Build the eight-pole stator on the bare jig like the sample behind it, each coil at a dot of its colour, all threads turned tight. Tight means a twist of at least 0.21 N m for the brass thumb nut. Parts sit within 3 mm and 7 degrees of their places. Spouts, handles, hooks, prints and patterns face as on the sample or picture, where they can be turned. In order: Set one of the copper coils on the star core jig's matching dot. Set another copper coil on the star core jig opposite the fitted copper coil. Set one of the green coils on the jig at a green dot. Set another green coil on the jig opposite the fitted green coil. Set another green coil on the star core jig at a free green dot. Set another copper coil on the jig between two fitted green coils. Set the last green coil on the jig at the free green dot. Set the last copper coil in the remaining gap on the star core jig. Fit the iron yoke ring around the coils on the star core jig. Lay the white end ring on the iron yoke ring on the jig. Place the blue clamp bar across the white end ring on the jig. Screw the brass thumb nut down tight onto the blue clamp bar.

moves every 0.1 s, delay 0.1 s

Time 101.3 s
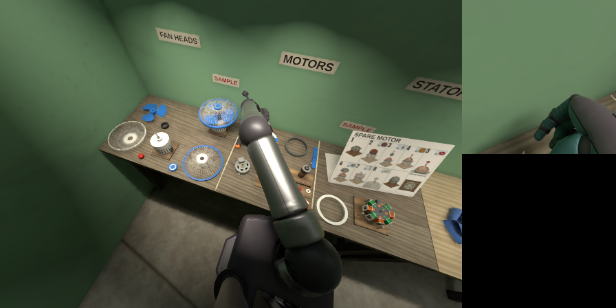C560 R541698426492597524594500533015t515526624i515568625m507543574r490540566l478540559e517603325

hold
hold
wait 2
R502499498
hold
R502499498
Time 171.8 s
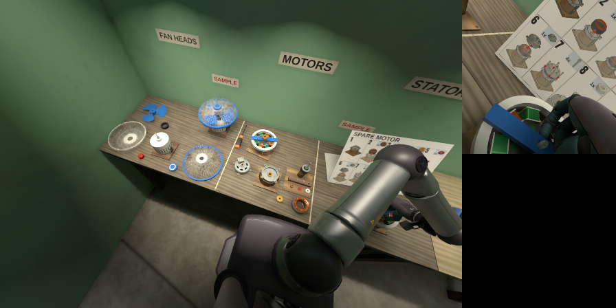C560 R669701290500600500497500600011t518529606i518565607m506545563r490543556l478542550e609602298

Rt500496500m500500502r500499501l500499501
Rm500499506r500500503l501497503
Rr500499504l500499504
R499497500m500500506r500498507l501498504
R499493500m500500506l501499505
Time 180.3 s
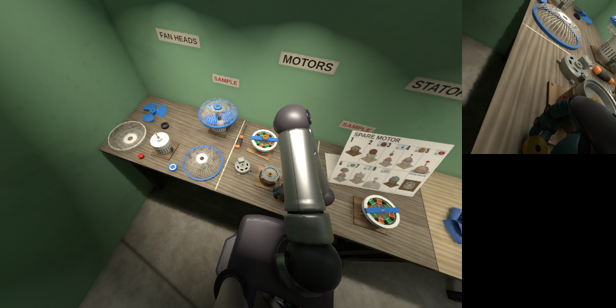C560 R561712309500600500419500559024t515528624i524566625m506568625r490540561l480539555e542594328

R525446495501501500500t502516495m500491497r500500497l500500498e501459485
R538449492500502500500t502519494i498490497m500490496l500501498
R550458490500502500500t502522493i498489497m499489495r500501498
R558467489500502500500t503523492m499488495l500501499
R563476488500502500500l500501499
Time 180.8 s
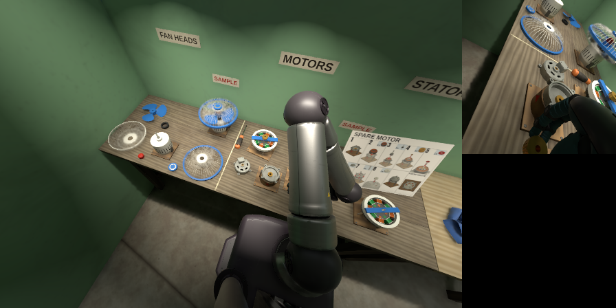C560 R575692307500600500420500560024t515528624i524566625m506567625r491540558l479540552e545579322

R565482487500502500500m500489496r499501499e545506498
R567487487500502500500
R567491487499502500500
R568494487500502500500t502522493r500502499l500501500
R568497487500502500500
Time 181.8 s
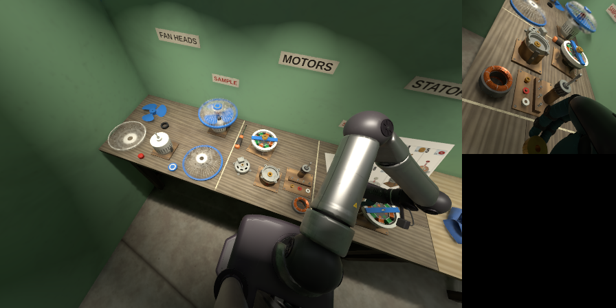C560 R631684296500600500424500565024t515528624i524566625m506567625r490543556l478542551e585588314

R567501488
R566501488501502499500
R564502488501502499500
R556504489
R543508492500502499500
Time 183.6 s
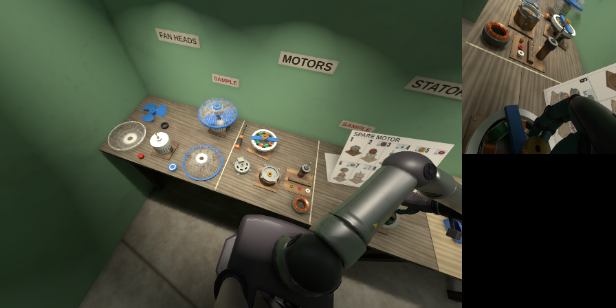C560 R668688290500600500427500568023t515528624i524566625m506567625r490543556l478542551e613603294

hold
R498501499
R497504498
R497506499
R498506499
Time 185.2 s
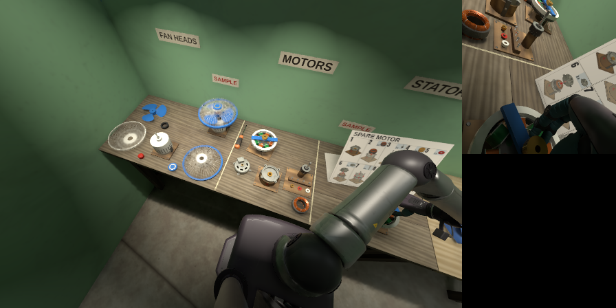C560 R668692290500600500449500586023t515528624i524565625m506566624r490543556l478542551e613602294

R499500499500568500500
R499500499500569499500e470472522
R499500499500569499500
R499500499500569500500
R499500498500569500500e456480528
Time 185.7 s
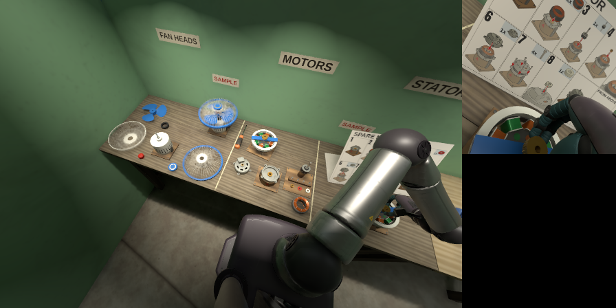C560 R668692290500600500544500590023t515527624i524565625m506566624r490543556l478542551e603590302

R499500498500568500500
R499500498500568500500
R499500498499567500500
R498500497499560500500
R498500497499551499500
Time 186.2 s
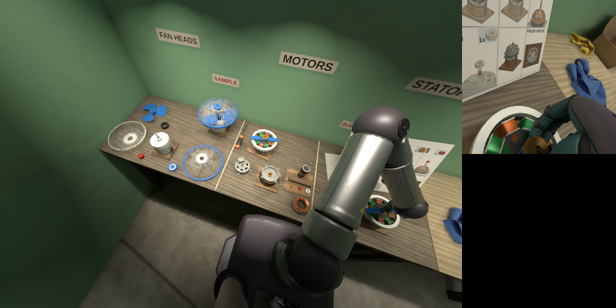C560 R668692290499600501599501512023t514527624i524565625m506567624r490543556l478542551e586580310

R499500497499548499500
R500499498499549499500
R500499498499556500500
R499499498500558501500e527507481
R497500498500544502500
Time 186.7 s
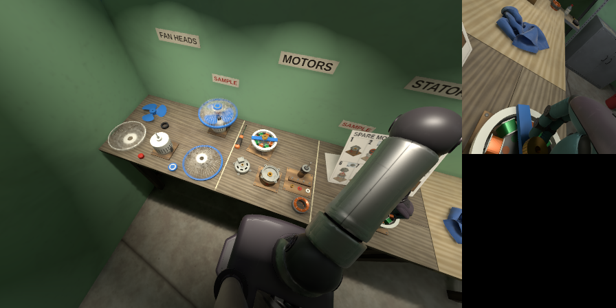C560 R669692290502600500580499441023t514527624i524565625m506566624r490543556l478542551e593568297

R497500498500524502500
hold
hold
hold
hold
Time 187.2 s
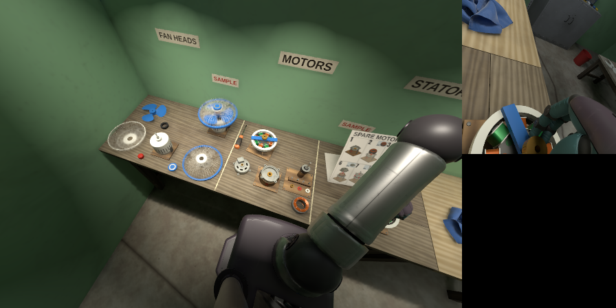C560 R668692290500600500559500419024t515527624i524565625m506566624r490543556l478542551e597570294

R500499495t500512497i499494498m500495498
R503499493500498500500t499500500i500499500m500499500
R513499494500492500500t500498500i500502500m500502500
R522499496500484500500t500497499i500505500m500505500
R529500494500479500500t500496499i500508500m500507500r500499502l500499501
R529500488500476500500i500506501m500505501r500497503l500500503
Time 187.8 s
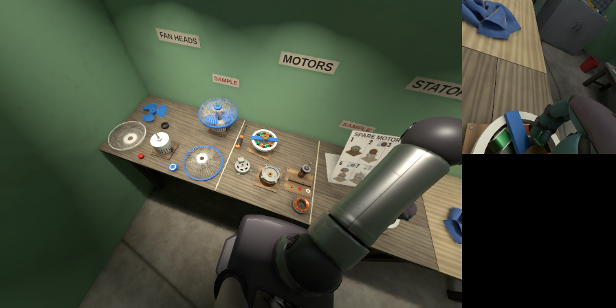C560 R673692289500600501567501426037t514517625i524568625m506570624r490543556l478542551e599570293

R521499481499476499500t501504500i500504501m500503501r500498506l500499503
R509499476499475499500t499507500r500499504l501497504
R494500479499475499500t495508499i500501500m500501500l501498505
R482501486500475500500t491505499r500500502
R475501501500475500500t491500500r500500502
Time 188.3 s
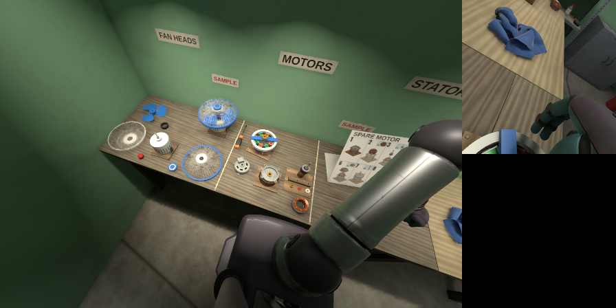C560 R678692282500600500588500452035t519524624i524574625m506574625r490540562l479539557e600569290

R474500513500475500500t494497501r500500502l500500502
R481499523500475500500t498496501r500500502
R490499529500475500500t501496501r500500502e476514531
R504499529500476500500t504496501r500500502e488515520
R515499525500476500500t506499500e500514510
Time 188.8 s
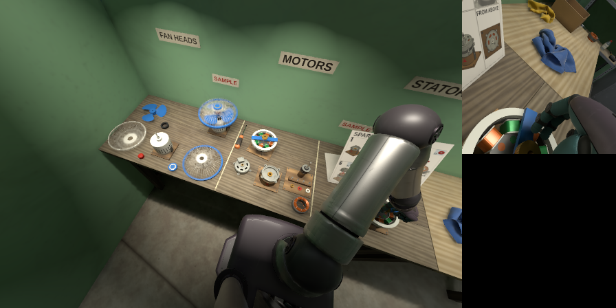C560 R671692289500600500599500486041t509518624i524574625m506574625r490540565l479539560e590572303

R524499516500476500500t507502500e511516503
R527499505500477500500t504505499
R523500492500477500500t501506499
R515500483500477499500t498506499
R501500478500476499500
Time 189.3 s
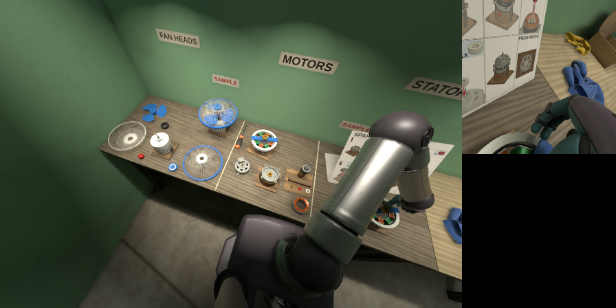C560 R679693294499600500598501519040t521519624i524574625m506574625r490540566l479539560e593578304

R488500478500476499500t493500500
R477500485500476500500t493495501
R470501494500476500500t494490502
R470501508500476500500t498486503e497502503
R475501520500476500500t502488502
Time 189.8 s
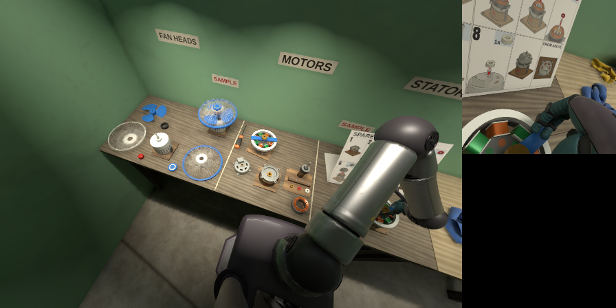C560 R673693289500600500586500551035t509524623i524574625m506574625r490540566l479539560e596580303

R487501528500476500500t505492501
R499500529500476500500t505498500
R511500523501476500500t504502500
R518499515501476500500t503505500
R520499502501477500500t500507500
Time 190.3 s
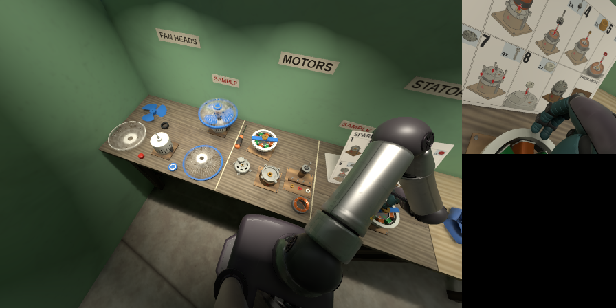C560 R671693300500600500563500578048t518511625i524574625m506574625r490540566l479539560e597582304

R517499490500477500500t496508499
R508500478500477500500t493505499
R498501471500477500500t492500500
R485501472500476500500t493494501
R475501477500476500500t496489502
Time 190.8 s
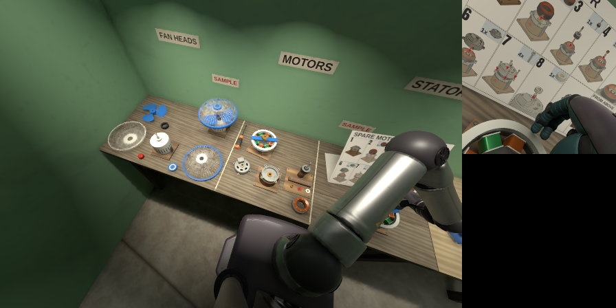C560 R674692296500600500533500594029t513530622i524574625m506574625r490540566l479539560e605587297

R469501491500476500500t501486502
R468500504500477500500t505490501
R474500517500477500500t507496500
R484500524500477500500t506501500
R497500524501477500500t504504500
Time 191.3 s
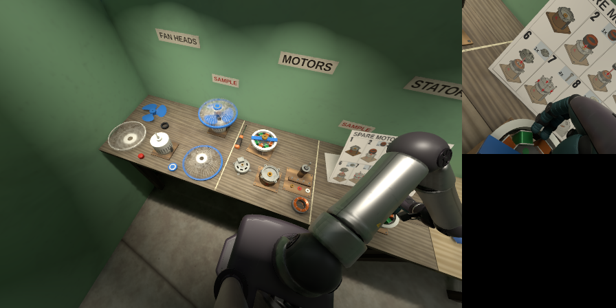C560 R664693296500600500499500600048t514511625i524574625m506574625r490540566l479539560e606586297

R507500520501476500500t501506500
R515499510500476500500t497508500
R520499498500476500500t493506500
R518500482500477500500t491502500
R512501471500477500500t492498500
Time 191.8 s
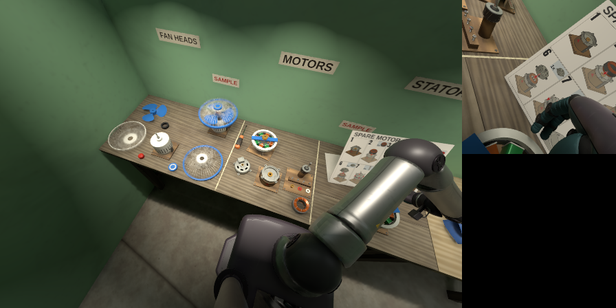C560 R667693301500600500465500594035t519524624i524574625m506574625r490540566l479539560e609593296

R504501465500477500500t495494500
R498501465500478500500t499491501
R496500475500484500500t503491501
R496499486t505495501
Rt503499500
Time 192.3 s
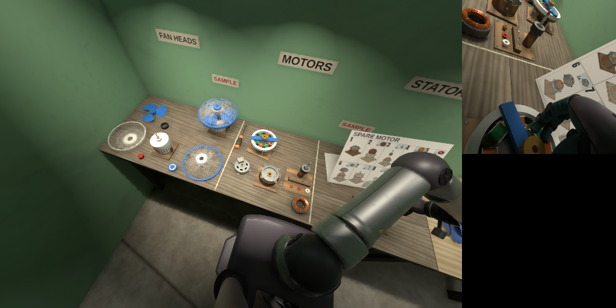C560 R668693290500600500439500579041t512518624i524574625m506574625r490540566l479539560e615598290

Rt502502500
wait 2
R497499502
R493498504
R483498504
R475499503
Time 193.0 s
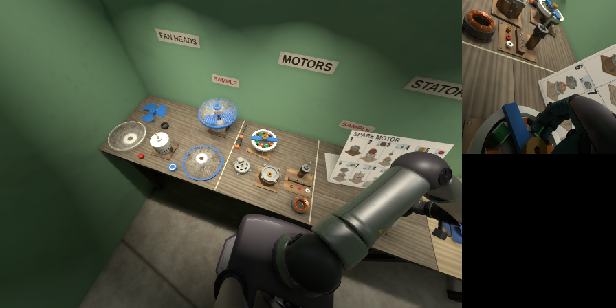C560 R667693290500600500438500578040t514519624i524574625m506574625r490540566l479539560e614598291

R473499511t501501500
R477499521
R490499528t501507499
R505499528t498509499
R520499517t494508499
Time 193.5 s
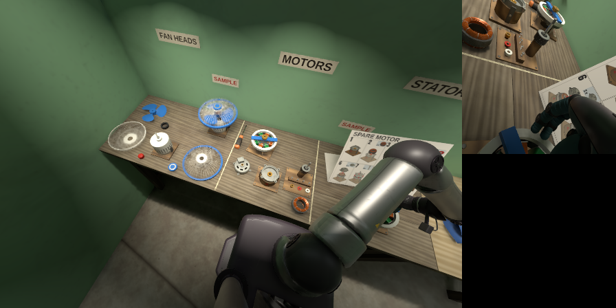C560 R659693296500600499438500579044t520515625i524574625m506574625r490540566l479539560e609594297

R528499502t491503500
R524500484t492498500
R515500472t494494501
R499500470t498491501
R484500475t503489502
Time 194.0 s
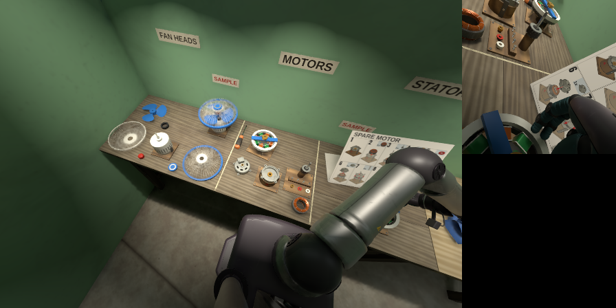C560 R667693296500600500438500578030t509529623i524574625m506574625r490540566l479539560e613598292

R473500490t508491502
R470500506t512498501
R479499522t511504500
R493500529t507509500
R510499525t502511499
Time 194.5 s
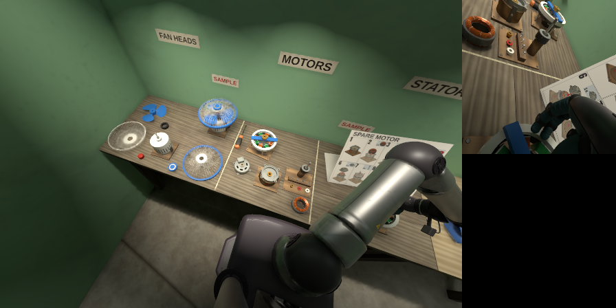C560 R660693294500600500438500578050t517509625i524574625m506574625r490540566l479539560e610594296

R522499515t496510499
R527499498t494505500
R525500482t492498501
R517501470t489493502
R509501465t488484503
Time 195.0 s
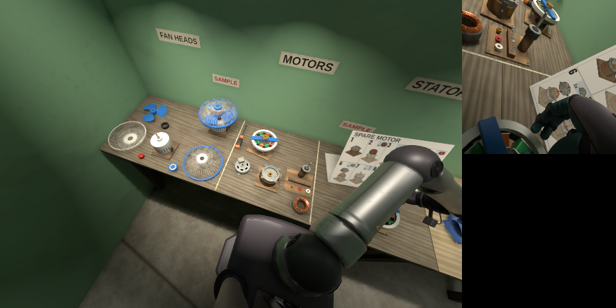C560 R666693298499600500438500578024t523535621i524574625m506574625r490540566l479539560e612598293

R504501470t490474505
Rt494464506
Rt497455507
Rt498449507
Rt499443506
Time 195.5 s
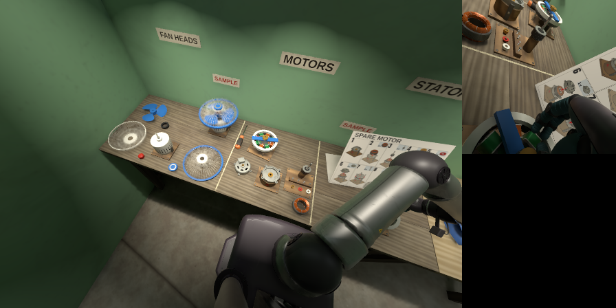C560 R667693292499600501437498578010t509549616i524574625m506574625r490540566l479539560e615598290

Rt501439505
Rt505441504
Rt511447502
Rt511501501
Rt505525503
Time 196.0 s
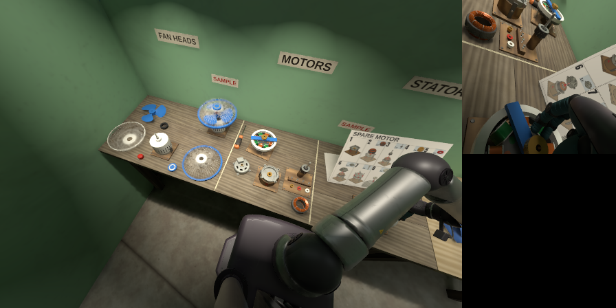C560 R668693289500600500438500578069t510491622i524574625m506574625r490540566l479539560e615598290

Rt502527502
Rt500517500
hold
Rt500503500
Rt500507500i500490500m500491500
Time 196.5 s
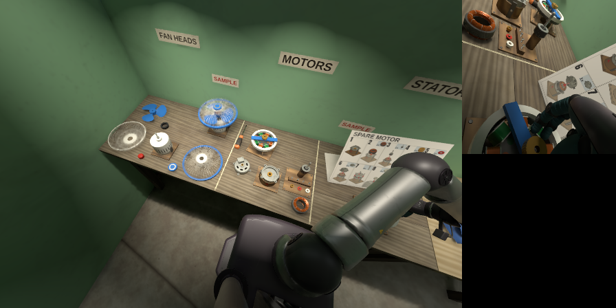C560 R668693290500600500438500578041t515518625i524574625m506574625r490540566l479539560e615598290

R499499499500501500500t500511500i500489500m500489500
R499500500500502500500t500503500i500498500m500499500
R499500500500503500500t501514497i499495498m500495498r500500498l500500498
R499500500500503500500t502526491i498488496m499489495r500500497l501500497
R499500500500503500500t504536485i498482494m499483493r500500497
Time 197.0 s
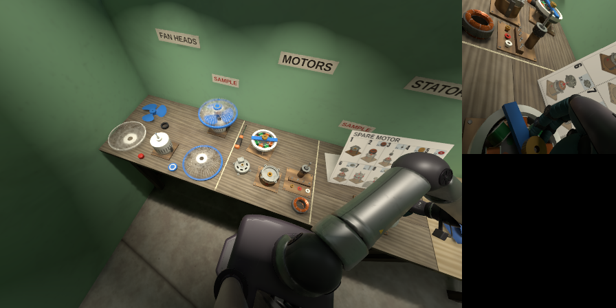C560 R668693290500600500439500580027t516526624i524567625m506568625r490540566l479539559e615598290

R499499500501511500500t503534485r500500497l501501497
R499499501501529499500t503535485i497482494m499482493r500500497
R499499501500548499500r500500497l500500498
R499499501500560500500t505532486i497484494m500483493r500500497l500500498e480471514
R500499500500557500500t508530488i497486495m501485494l500500498
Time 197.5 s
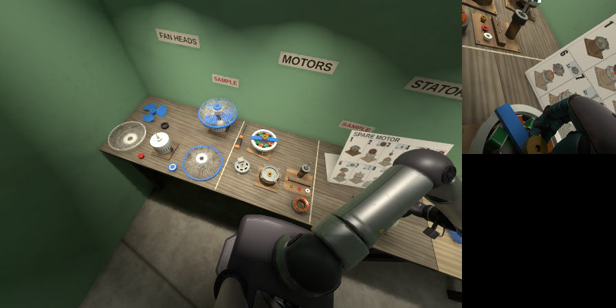C560 R668694290500600500464500593022t511529624i524564625m505566625r490540561l479540555e613594291

R501499500500539500500t512527491i497488497m500486495r500501497l500501498
Rt515525492i497491497m499487495l500501498
Rt517522493i497492498m499489496
Rt517519494i498492497m499491496r499501499l500501499
R498499499t515518495m499492497l500501499
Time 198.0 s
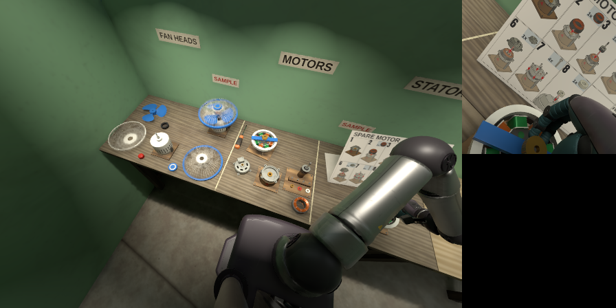C560 R668694290499600500514500599022t508528623i524565625m506566625r490541557l479541552e608588294

R497499499500502500500t514518495i498490497r500501499
R496499500500517500500t514520494i497488497r500501499
R496499500500534500500t514521493i497487496
R496499499500535500500t515522493i497486496
R496499500500523500500r500501500
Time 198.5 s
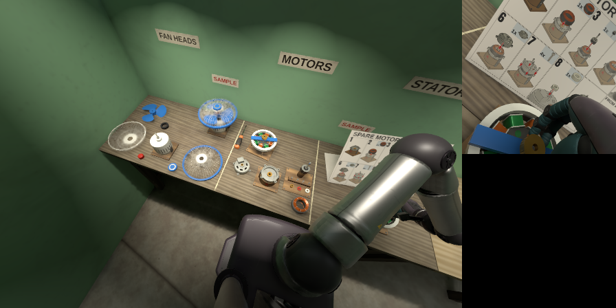C560 R668694290500600500529500596021t510529623i524566625m505564624r490542556l478542551e606586296

hold
Rt517519494i497485495
hold
Rt516518494m500495498
Rt510511497i499491497m500497499
Rt502502500i500499500m500499500
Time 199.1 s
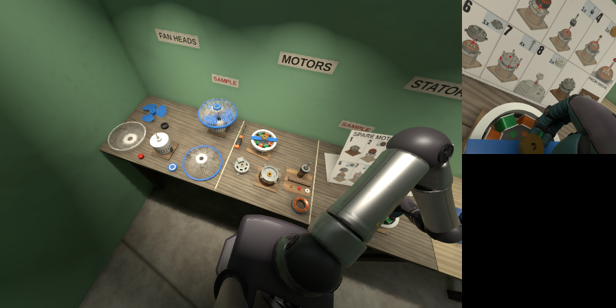C560 R668694289500600500547500588020t510530623i523567625m505563624r490543556l478542551e603583298

Rt500498500i500502500m500502500
Rt501496500i500504500m500504500
Rt503492500i500507500m500507500r500499501l500499501
Rt506493500i500505500m501508500r500500503
Rt505495501i500502500m501507501r500498506l501498505
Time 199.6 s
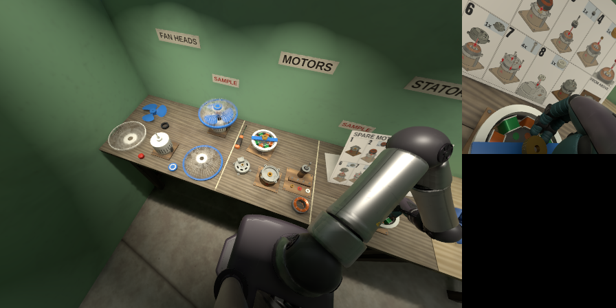C560 R668694290500600500548500588030t509525623i524571626m505568624r490543556l478541551e603583298

Rt504498501m501502501r500499503l501499504
R499498499t502500501r500497504
R499494499r500498503l500500502
R499486499r500499503
R499473499r500500502l500500502
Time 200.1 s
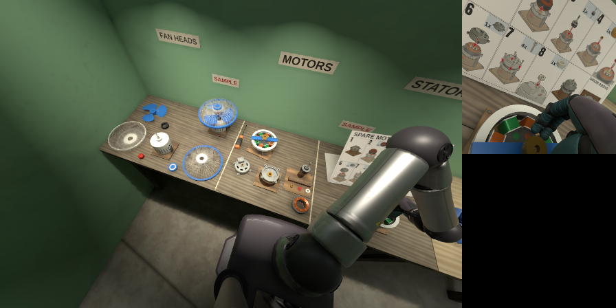C560 R668693290500600500548500588038t515520625i524574626m506573625r490540563l479540556e603583298

R499461499r500500502l500500502
R499454500r500500502
R499452499r500501501l500500501
R499452499
R499458499l501499501e482479499
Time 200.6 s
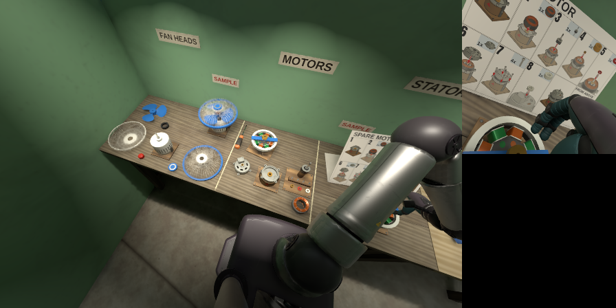C560 R668678290500600500548500588038t515520625i524574626m506573625r490540566l478540559e597573297

R499472499
hold
hold
hold
hold
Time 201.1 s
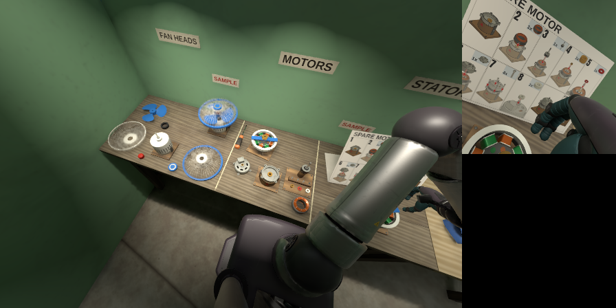C560 R668667290500600500548500588038t515520625i524574626m506573625r490540566l479539560e593567296

hold
hold
hold
hold
hold
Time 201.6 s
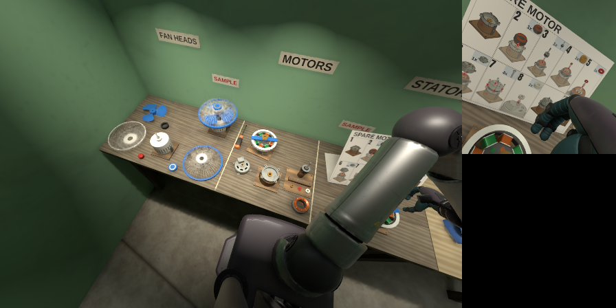C560 R668667290500600500548500588038t515520625i524574626m506573625r490540566l479539560e593567296

hold
hold
hold
hold
hold
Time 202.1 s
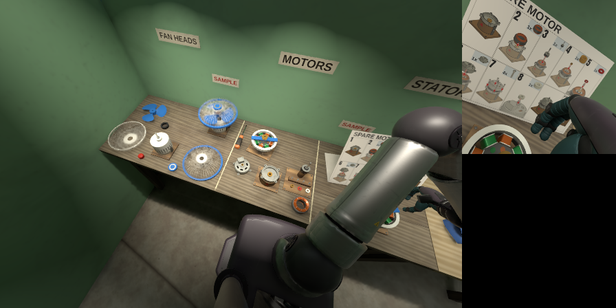C560 R668667290500600500548500588038t515520625i524574626m506573625r490540566l479539560e593567296

done
